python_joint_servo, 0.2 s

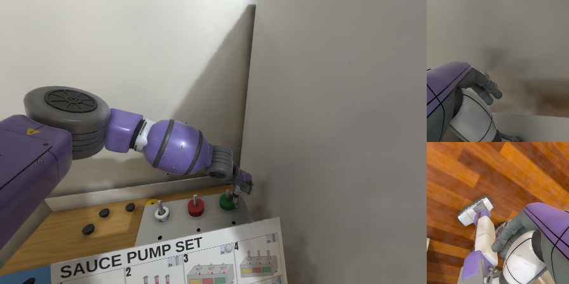R joints -15 22 -25 52 -31 24 -129, -29 -214 471, 75 44 -50, -60 12 -79, 30, tips 15 25 124, 21 69 125, 4 69 126, -12 70 122. L joints 134 23 -124 98 67 -36 61, 560 -6 927, 0 0 -100, -85 53 0, 63, tips 25 -11 125, 24 -89 125, 6 -89 125, -10 -40 66. Torso joints 420. Base. Camera 180 17 1332, 88 17 -45, 20 -98 0
right.servo_j([-0.262, 0.393, -0.430, 0.902, -0.544, 0.413, -2.260])
right.gripper.move(0.030)
right.move_thumb(0.015, 0.025, 0.124)
right.move_index(0.021, 0.069, 0.125)
right.move_middle(0.004, 0.069, 0.126)
right.move_ring(-0.012, 0.070, 0.122)
left.servo_j([2.331, 0.397, -2.156, 1.717, 1.161, -0.630, 1.056])
left.gripper.move(0.063)
left.move_thumb(0.025, -0.011, 0.125)
left.move_index(0.024, -0.089, 0.125)
left.move_middle(0.006, -0.089, 0.125)
left.move_ring(-0.010, -0.040, 0.066)
torso.move(0.420)
base.move(0.000, 0.000, 0.000)

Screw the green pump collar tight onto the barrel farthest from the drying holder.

right.servo_j([-0.263, 0.393, -0.431, 0.906, -0.545, 0.409, -2.259])
left.servo_j([2.346, 0.488, -2.168, 1.817, 1.103, -0.641, 1.081])
left.gripper.move(0.076)
left.move_thumb(0.020, 0.003, 0.124)
left.move_ring(-0.010, -0.040, 0.065)
